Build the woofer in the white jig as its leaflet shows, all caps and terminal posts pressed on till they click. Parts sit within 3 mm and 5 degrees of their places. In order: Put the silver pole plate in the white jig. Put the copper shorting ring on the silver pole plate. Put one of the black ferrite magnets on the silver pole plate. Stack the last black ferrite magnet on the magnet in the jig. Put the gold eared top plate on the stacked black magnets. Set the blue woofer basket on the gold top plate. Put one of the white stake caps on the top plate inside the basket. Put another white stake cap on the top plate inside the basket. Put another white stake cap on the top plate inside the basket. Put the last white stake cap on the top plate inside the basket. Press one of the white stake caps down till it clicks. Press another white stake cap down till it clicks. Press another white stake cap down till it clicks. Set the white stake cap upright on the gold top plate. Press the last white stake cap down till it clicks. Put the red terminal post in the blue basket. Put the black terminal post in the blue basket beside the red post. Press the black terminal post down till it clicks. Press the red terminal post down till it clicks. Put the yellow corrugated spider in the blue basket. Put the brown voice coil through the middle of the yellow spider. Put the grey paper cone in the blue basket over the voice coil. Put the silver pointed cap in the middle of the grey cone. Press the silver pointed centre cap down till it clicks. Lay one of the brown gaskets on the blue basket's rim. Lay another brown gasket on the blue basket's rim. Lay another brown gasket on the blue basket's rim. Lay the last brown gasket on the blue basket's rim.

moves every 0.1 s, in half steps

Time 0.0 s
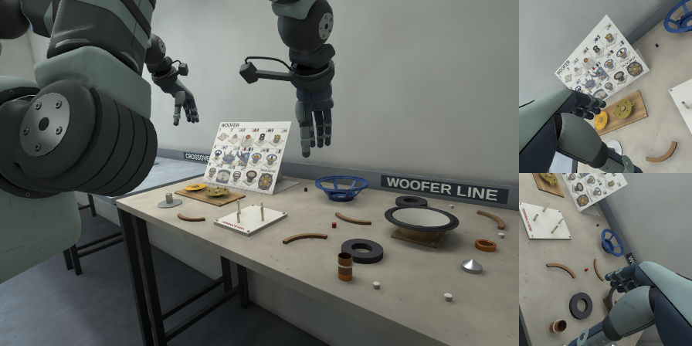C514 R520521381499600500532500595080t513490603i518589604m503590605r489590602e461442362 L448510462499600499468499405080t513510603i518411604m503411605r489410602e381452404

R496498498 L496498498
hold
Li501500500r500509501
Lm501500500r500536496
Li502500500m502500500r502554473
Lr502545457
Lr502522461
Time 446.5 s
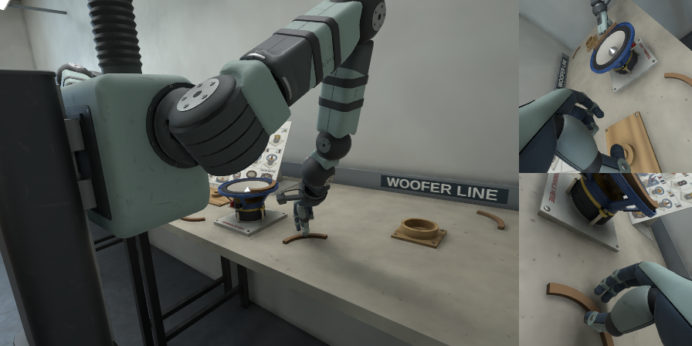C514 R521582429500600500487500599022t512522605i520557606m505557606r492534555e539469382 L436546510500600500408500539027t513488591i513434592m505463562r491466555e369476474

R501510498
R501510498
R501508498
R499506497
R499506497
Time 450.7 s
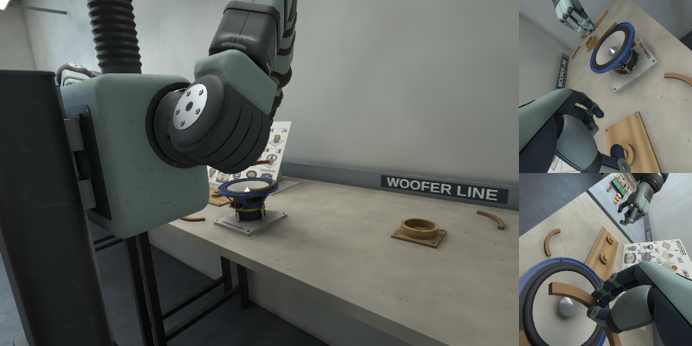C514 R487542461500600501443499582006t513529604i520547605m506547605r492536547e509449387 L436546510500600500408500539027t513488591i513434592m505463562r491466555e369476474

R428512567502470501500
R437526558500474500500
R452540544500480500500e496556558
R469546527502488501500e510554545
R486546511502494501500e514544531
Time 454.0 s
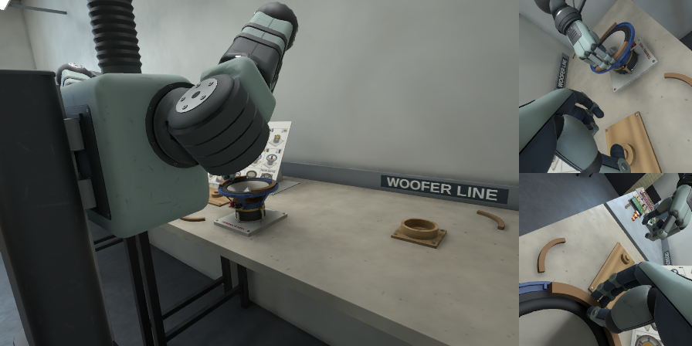C514 R471557477499600501429499571007t513528604i520547606m506548605r492536547e509467405 L436546510500600500408500539027t513488591i513434592m505463562r491466555e369476474

hold
Rt500499500i500501500m500501500
Rt500499500i500502500m500501500
Rt500495500i500505500m500504500
Rt500492500i500508500m500507500r500499504
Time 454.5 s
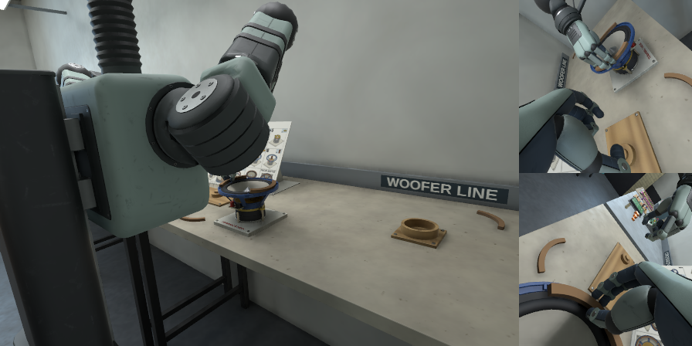C514 R471557477499600501429499571011t513526604i521550606m506550605r492536547e508467405 L436546510500600500408500539027t513488591i513434592m505463562r491466555e369476474

Rt500492500r500498505
Rt500494500i499504500r500498505
Rt500499500r500499505
Rt500503500
hold
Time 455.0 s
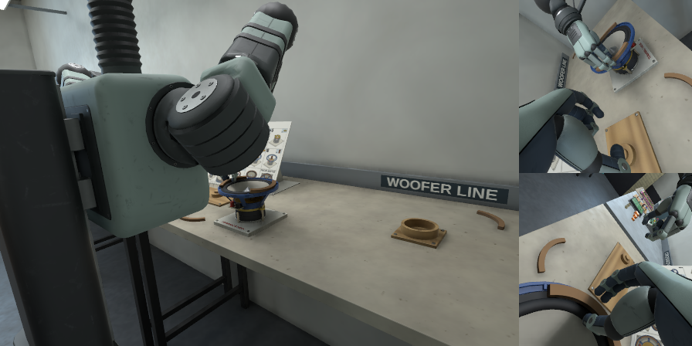C514 R471557477499600501429499571024t513519604i520556606m506556605r492533554e509467405 L436546510500600500408500539027t513488591i513434592m505463562r491466555e369476474

hold
hold
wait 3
R498498499
R496498500
R495498502
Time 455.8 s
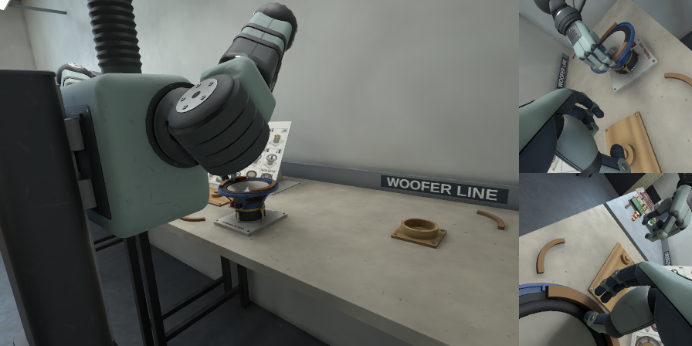C514 R471557477499600501429499571022t513522604i520556606m506556605r492534555e508467405 L436546510500600500408500539027t513488591i513434592m505463562r491466555e369476474

R495498502
Re507510503
R498498499
Re513510502
R500494496
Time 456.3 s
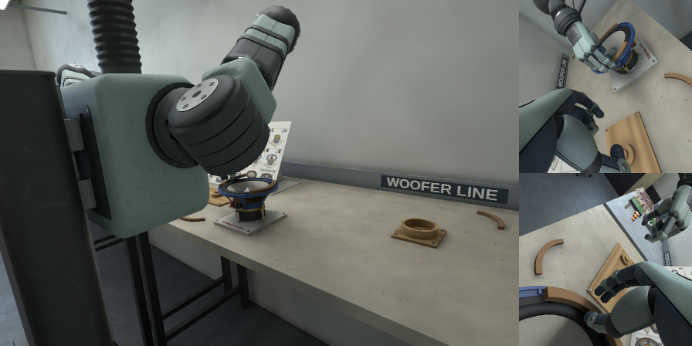C514 R470557478499600501429499571022t513522604i520556606m506556605r492534555e510468406 L436545510500600500408500539027t513488591i513434592m505463562r491466555e369476474

R503486495
R502478496
R507474495500504500500
R521474488500512500500
R539476483500520500500
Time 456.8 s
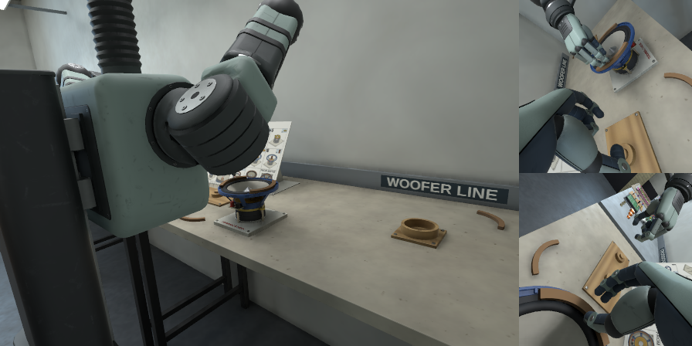C514 R473552476499600501433499575022t513522604i520556606m506556605r492534555e511465403 L436546510500600500408500539027t513488591i513434592m505463562r491466555e369476474

R552480479500526500500
R560484476500530500500
R566488474500534500500
R571490472500538500500e516476468
R571492472500538500500e513478468
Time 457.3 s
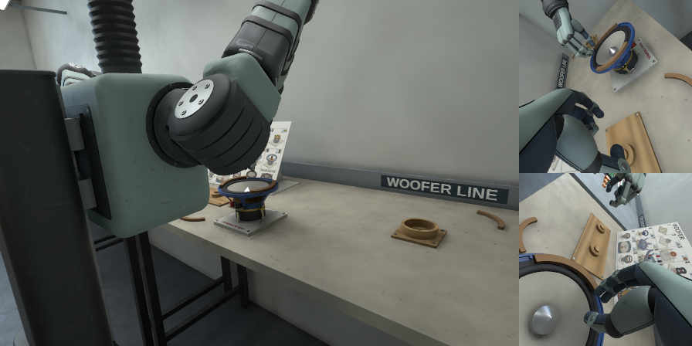C514 R490548471499600501459499591022t513522604i520556606m506556605r492534555e516458394 L436545510500600500408500539027t513488591i513434592m505463562r491466555e369476474

R571492472500538500500
R571494472500538500500
R574496471500538500500
R574496471500538500500
R573496473500538500500
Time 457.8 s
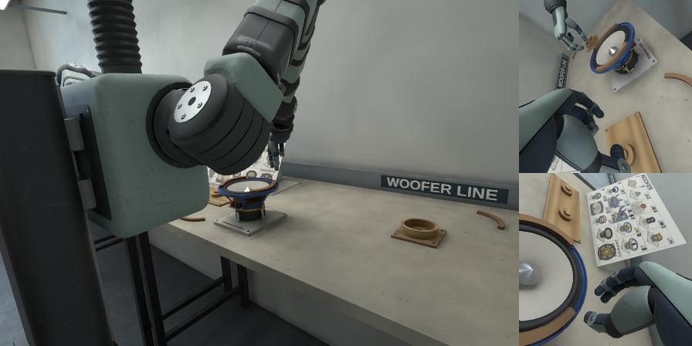C514 R509547464499600501492499600022t513522604i520556606m506556605r492534555e521454385 L436546510500600500408500539027t513488591i513434592m505463562r491466555e369476474

R571496472500536500500
R571498472500536500500
R572500470500538500500
R571500472500538500500
R571500472500538500500
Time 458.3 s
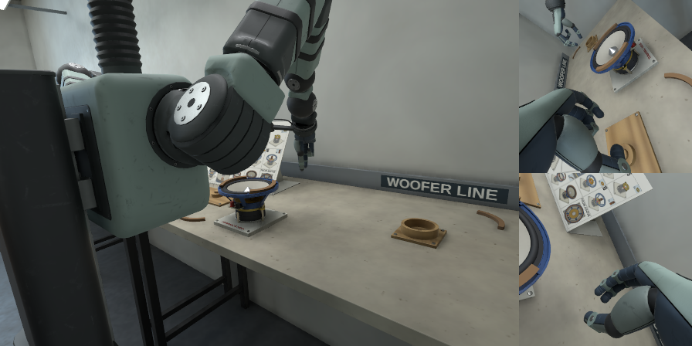C514 R528547458499600501526499597022t513522604i520556606m506556605r492534555e524452380 L436546510500600500408500539027t513488591i513434592m505463562r491466555e369476474

R572500470500538500500
R572502470500538500500
R571504472500536500500
R570504474498534499500
R565506476498534499500
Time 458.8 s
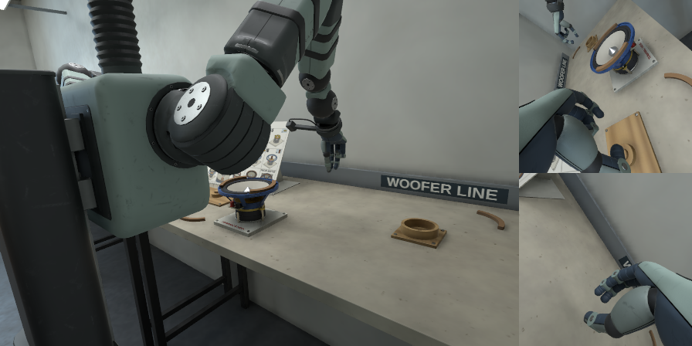C514 R547548452500600500556500583022t513522604i520556606m506556605r492534555e526453378 L436546510500600500408500539027t513488591i513434592m505463562r491466555e369476474

R555508478500530500500
R544510481501524498500
R535512483501518498500
R524512487500512500500
R512506493500506500500
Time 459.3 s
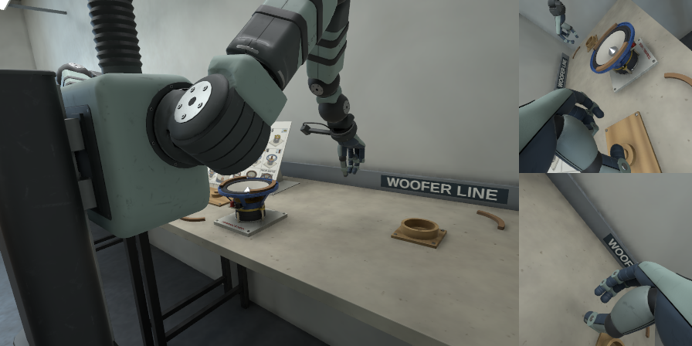C514 R557551448500600500570500572022t513522604i520556606m506556605r492534555e528455379 L436546510500600500408500539027t513488591i513434592m505463562r491466555e369476474

R504500497
hold
hold
hold
hold
B506495500
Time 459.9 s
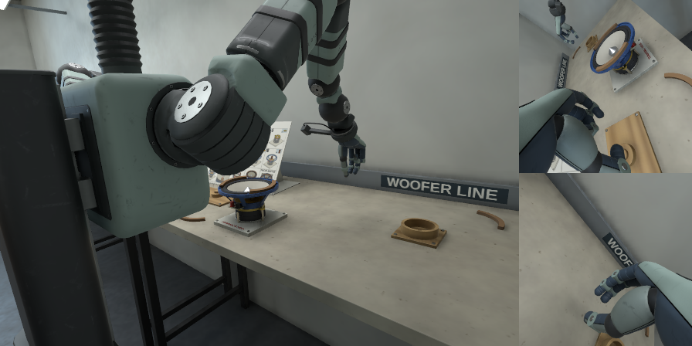C514 R557551448500600500570500571022t513522604i520556606m506556605r492534555e528455379 L436546510500600500408500539027t513488591i513434592m505463562r491466555e369476474

B517487500
B530478500
B539470500
B545465500
B545465500
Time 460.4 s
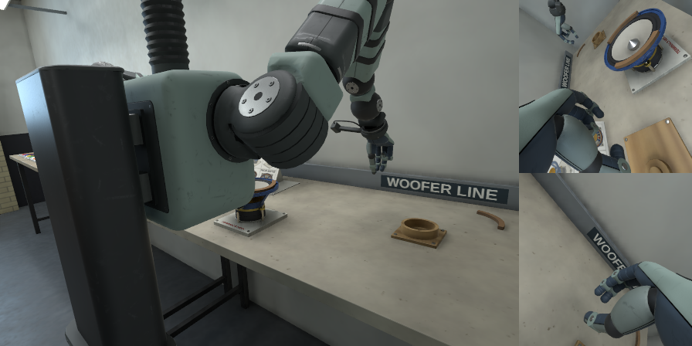C514 R580552452500600500570500571022t513522604i520556606m506556605r492534555e548455382 L459546514499600500408499539027t513488591i513434592m505463562r491466555e388476477

B541468500
B533475500
B522483500
B510493500
hold
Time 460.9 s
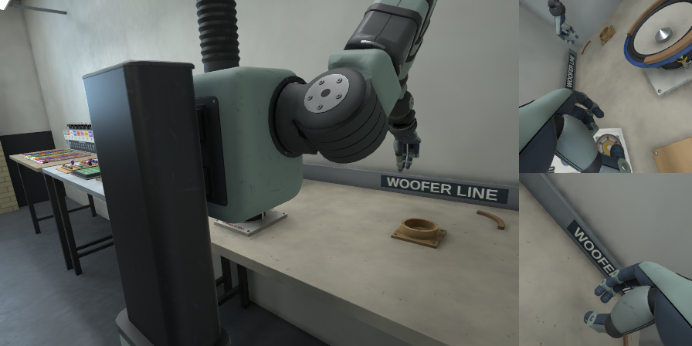C514 R596552455500600500570500571022t513522604i520556606m506556605r492534555e566455385 L475545516499600500408499539027t513488591i513434592m505463562r491466555e406476480

hold
hold
hold
hold
hold
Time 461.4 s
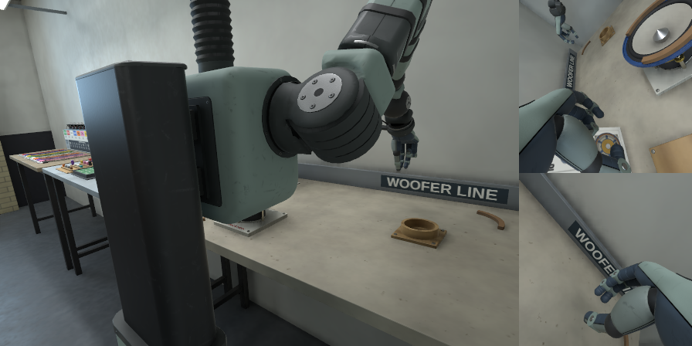C514 R595551455500600500570500571022t513522604i520556606m506556605r492534555e566455385 L474546517500600500408500539027t513488591i513434592m505463562r491466555e407476481

hold
hold
hold
hold
R518498491500508500500
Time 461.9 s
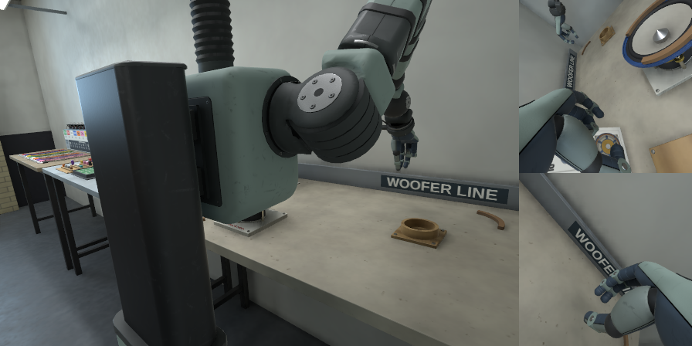C514 R595551455500600500570500571022t513522604i520556606m506556605r492534555e566455385 L474546516500600500408500539027t513488591i513434592m505463562r491466555e407476480

R536498484500518500500
R551506478500526500500
R559516475500530500500
R567524472500534500500
R569528471502536501500
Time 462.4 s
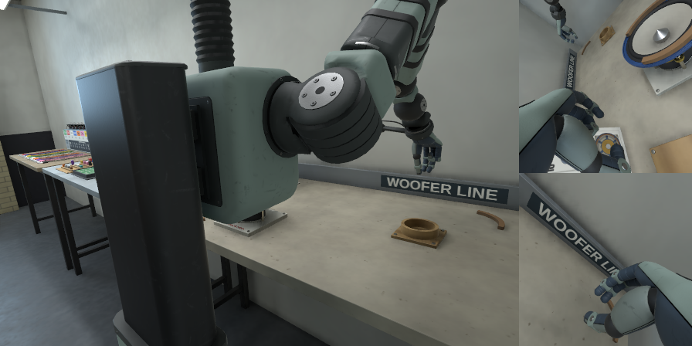C514 R609555449500600500586500551022t513522604i520556606m506556605r492534555e569459387 L474546516500600500408500539027t513488591i513434592m505463562r491466555e407476480

R572532470500538500500
R572534470500538500500
R571536472500536500500
R569536471501536498500
R570538469501536498500
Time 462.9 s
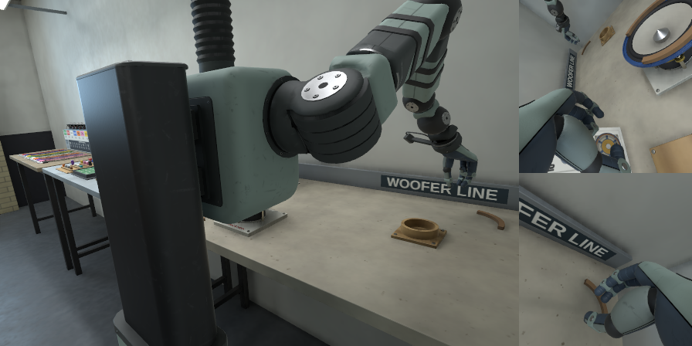C514 R628564443500600500598500519022t513522604i520556606m506556605r492534555e575469392 L474546516500600500408500539027t513488591i513434592m505463562r491466555e407476480

R572538470500536500500
R569540471500536500500
R564538473500534500500
R556536476501530498500
R550532480501526498500
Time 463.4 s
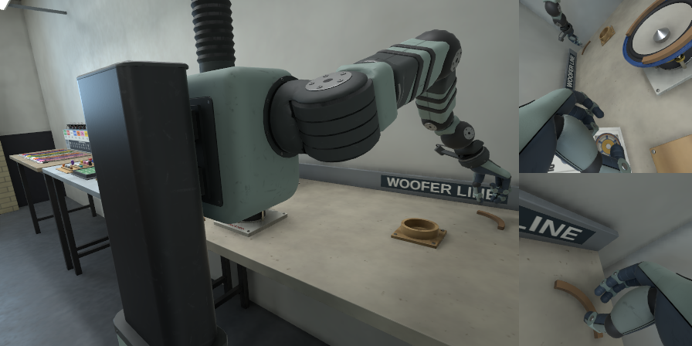C514 R645575437500600500599500489022t513522604i520556606m506556605r492534555e580485397 L474546516500600500408500539027t513488591i513434592m505463562r491466555e406476480

R536530484500520500500
R526526488500514500500
R513516491
hold
hold
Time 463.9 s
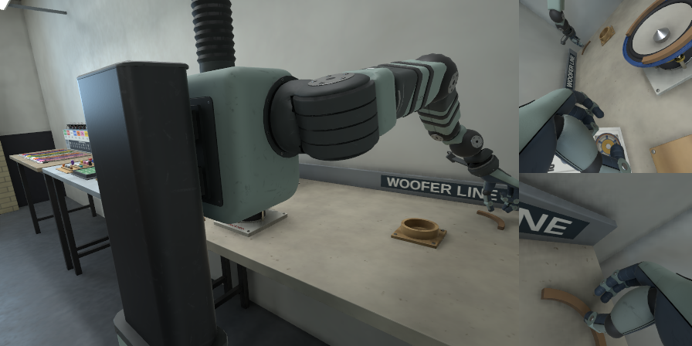C514 R650579435500600500598500480022t513522604i520556606m506556605r492534555e581495400 L474546516500600500408500539027t513488591i513434592m505463562r491466555e406476480

hold
hold
hold
R499502497
R499506497
R499510497
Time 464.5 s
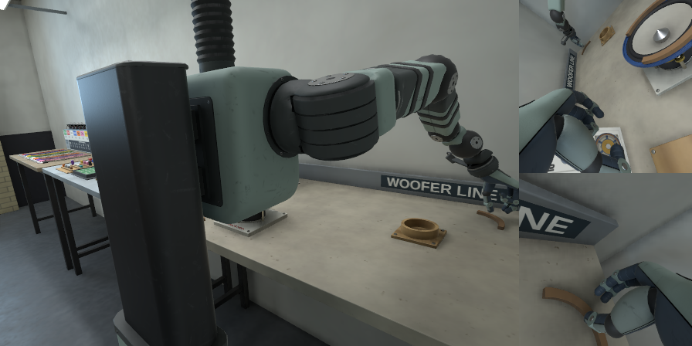C514 R650580435500600500598500480022t513522604i520556606m506556605r492534555e581496400 L474546516500600500408500539027t513488591i513434592m505463562r491466555e406476480

R498510495502498501500
R498510495
R500510496
R499512497
R499510497
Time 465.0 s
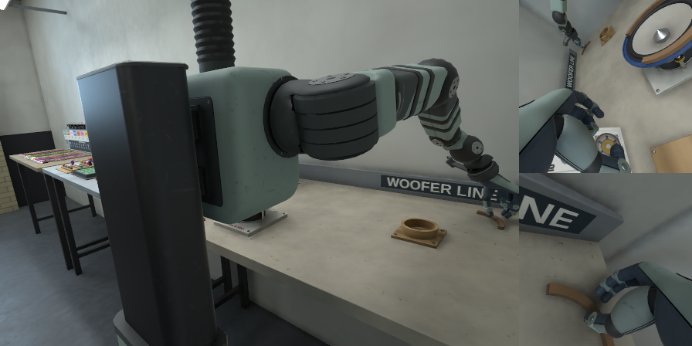C514 R650583435500600500598501481022t513522604i520556606m506556605r492534555e581497400 L474546516500600500408500539027t513488591i513434592m505463562r491466555e406476480

R497510496
R497510496
R499508497501498498500
R499506497
R500506496500500500500
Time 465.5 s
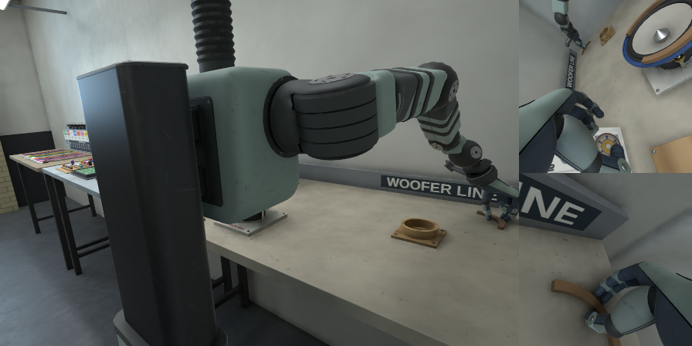C514 R650586435500600500598500482022t513522604i520556606m506556605r492534555e581499400 L474546516500600500408500539027t513488591i513434592m505463562r491466555e406476480

R500506496
R499498497
hold
hold
hold
hold
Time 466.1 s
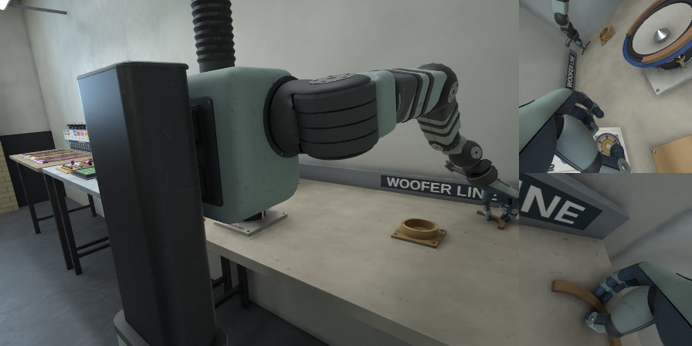C514 R650586435500600500598500482021t513522604i520556606m506556605r492534555e581499400 L474546516500600500408500539027t513488591i513434592m505463562r491466555e407476480

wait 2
R500500496t500501500i500498500m499498500
Rt500504500i500494500m499495500
hold
R498498495t500504500i500494500m500495500
Rt500504500i500494500m500495500
Rt500504500i500494500m500495500
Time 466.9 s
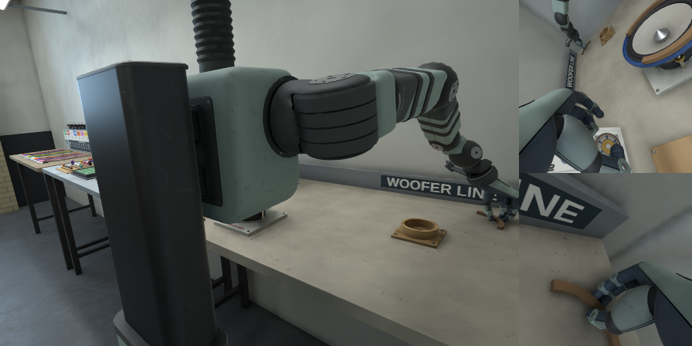C514 R650586435500600500598500482010t513526604i520549606m505550605r492534555e581499400 L474546516500600500408500539027t513488591i513434592m505463562r491466555e406476480

Rt500504500i500494500m500495500
Rt500499500i500498499m500495500
Rt500504499i499497499m500499499
Rt501510497i499496498m500498498r500501498
R499498497t501513496i499495498m500498498r500500497
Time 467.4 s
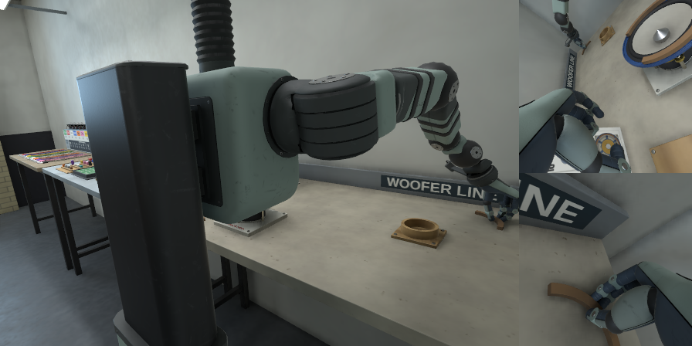C514 R650586435500600500598500482007t513527605i520546606m505547605r492534555e581499400 L474546516500600500408500539027t513488591i513434592m505463562r491466555e406476480

R499486497
R496470498500498500500i499493498m500495498r500500498
R487456505500492500500t501510497r500500498
R472450511500484500500r500500498
R459440520500476500500
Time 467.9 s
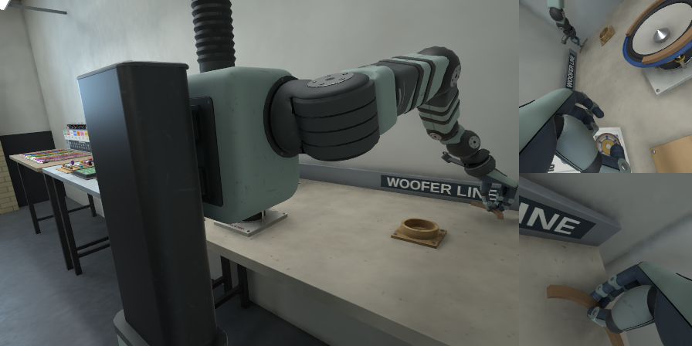C514 R647578436500600500599500488005t513528604i521546606m506547605r492534551e581490398 L474546516500600500408500539027t513488591i513434592m505463562r491466555e406476480

R449434527498470499500r500500498
R442432532499464497500
R437432534501462498500
R437436534500464500500t502510497r500501498
R440440533500464500500
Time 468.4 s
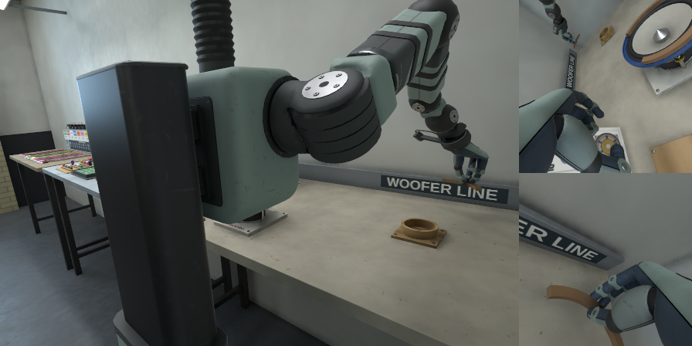C514 R632561445502600500598498519005t513528604i521545606m506547605r492534549e575471393 L474546516500600500408500539027t513488591i513434592m505463562r491466555e407476480

R449450529500468500500
R456460523500474500500
R465474518500478500500r500501499
R473486514500484500500
R486494506
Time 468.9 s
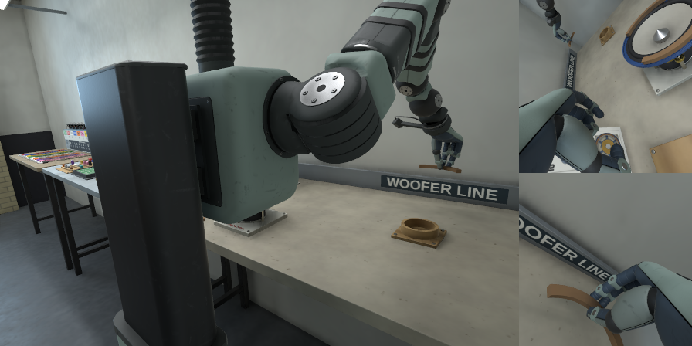C514 R621552451502600500591498541005t513528604i521546606m506547605r492536547e570462391 L474546516500600500408500539027t513488591i513434592m505463562r491466555e407476480

hold
hold
R500500496500498500500
hold
hold
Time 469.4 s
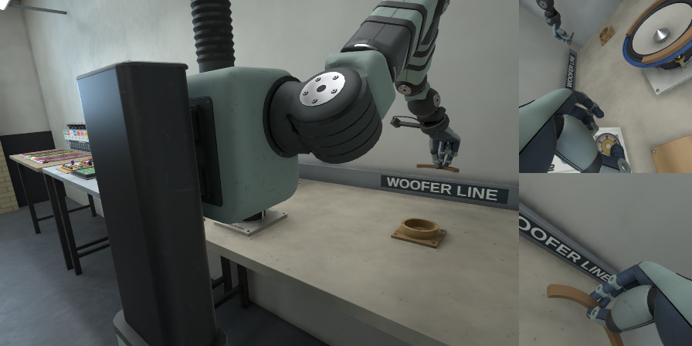C514 R621552452502600500591498542005t513528604i521546606m506547605r492536547e570462390 L474546516500600500408500539027t513488591i513434592m505463562r491466555e407476480

R502498496
B497504500
B492511500
B486520500
B481528500
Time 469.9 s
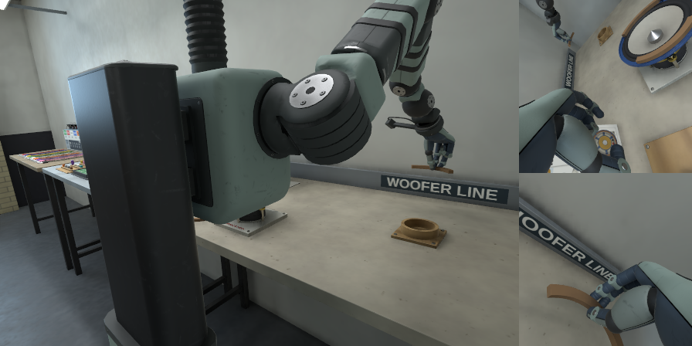C514 R615552452502600500591498542005t513528604i521546606m506547605r492536547e565462391 L468545517499600500408499539027t513488591i513434592m505463562r491466555e401476481

B476535500
B471541499
B467547499
Rt503510497i498493497 B464551499
B461554500
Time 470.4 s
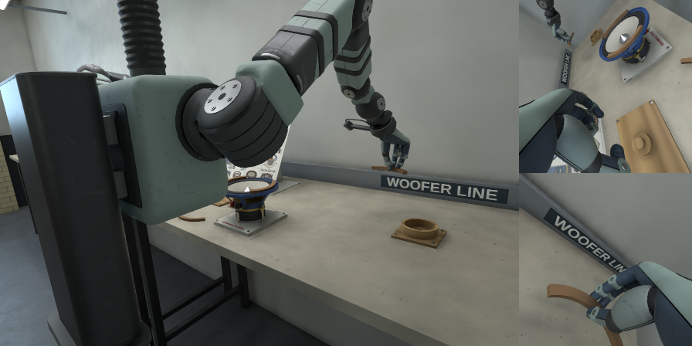C514 R586552456502600500591498542005t513528604i521545606m506547605r492536547e538462394 L439545521500600500408500540027t513488591i513434592m505463562r491466555e375476485

B460556500
B459558500
B460558499
B460557499
B462554500
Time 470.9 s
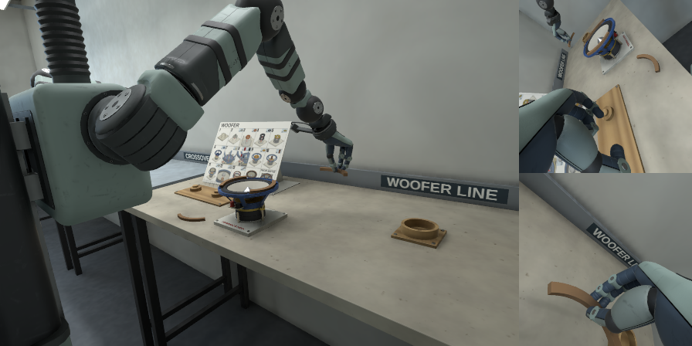C514 R549551461502600500591498542005t514528604i521546606m506546605r492536547e502462400 L402546527500600500408500540027t513488591i513434592m505463562r491466555e339476490

B464550500
B468546500
B472540499
B477533499
B481526500
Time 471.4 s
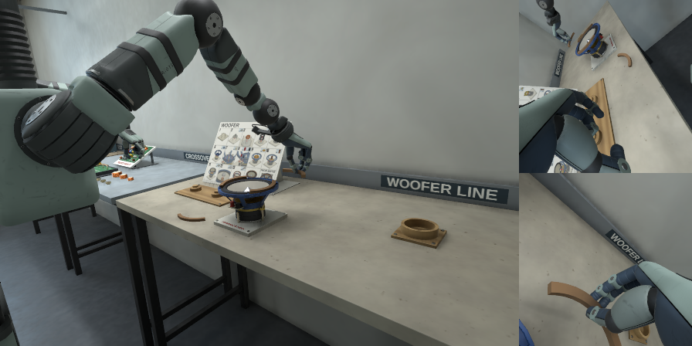C514 R523551465502600500591498542005t514528604i521546606m506546605r492536547e474462403 L376546530500600500408500540027t513488591i513434592m505463562r491466555e311476494

B487519500
B493510500
hold
hold
hold
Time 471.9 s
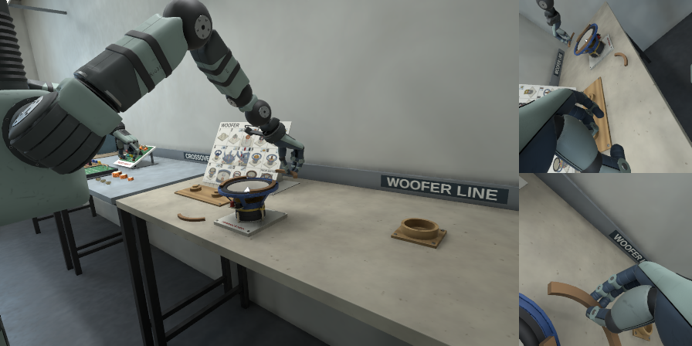C514 R519552465502600500591498542005t514528604i521546606m506546605r492536547e468462404 L373546531500600500408500540027t513488591i513434592m505463562r491466555e305476495

hold
hold
hold
hold
hold
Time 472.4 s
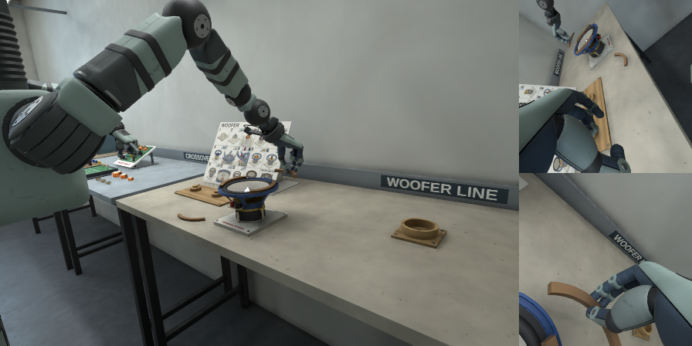C514 R519551465502600500591498542005t514528604i521546606m506546605r492536547e468462404 L372546531500600500408500540027t513488591i513434592m505463562r491466555e305476495

hold
hold
R487490505500492500500
R472482513500484500500
R459486520500478500500
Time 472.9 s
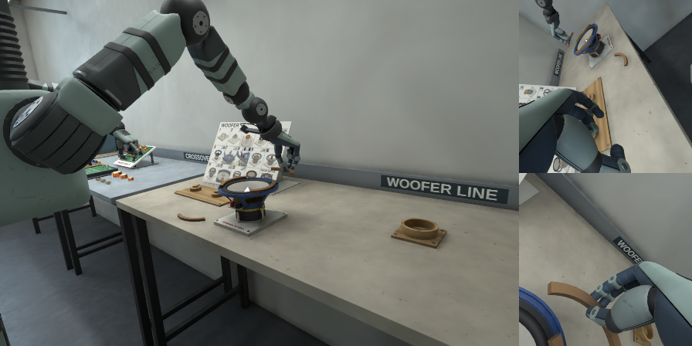C514 R515550467502600500588498548005t514528604i521546606m506546605r492536547e467461404 L372546531500600500408500540027t513488591i513434592m505463562r491466555e305476495

R452496526500476500500
R449504529501474498500
R449508529501472498500
R455510525502474501500
R462510519502478501500
